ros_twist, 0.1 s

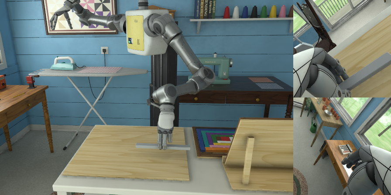R 495 -330 548, 0 0 -100, 100 0 0, 104, tips 9 -10 133, 25 112 135, 7 113 135, -11 113 131. L 370 645 64, -4 -5 -100, -62 -78 6, 19, tips 15 -32 134, 26 -67 135, 7 -67 135, -11 -44 66. Base. Camera 947 1423 604, -51 -80 -31, -84 54 -2

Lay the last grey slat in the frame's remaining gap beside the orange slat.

right_twist: {linear: {x: 0.000, y: 0.000, z: 0.000}, angular: {x: 0.00, y: 0.00, z: 0.00}}
right_gripper: {position: 0.104}
right_thumb: {thumb_x: 0.000, thumb_y: 0.000, thumb_z: 0.000}
right_index: {index_x: 0.000, index_y: 0.000, index_z: 0.000}
right_middle: {middle_x: 0.000, middle_y: 0.000, middle_z: 0.000}
right_ring: {ring_x: 0.000, ring_y: 0.000, ring_z: 0.000}
left_twist: {linear: {x: -0.206, y: 0.109, z: -0.001}, angular: {x: -0.08, y: 0.03, z: 0.00}}
left_gripper: {position: 0.004}
left_thumb: {thumb_x: 0.000, thumb_y: 0.000, thumb_z: 0.000}
left_index: {index_x: 0.000, index_y: 0.000, index_z: 0.000}
left_middle: {middle_x: 0.000, middle_y: 0.000, middle_z: 0.000}
left_ring: {ring_x: 0.000, ring_y: 0.000, ring_z: 0.000}
cmd_vel: {linear: {x: 0.000, y: 0.000}, angular: {z: 0.00}}
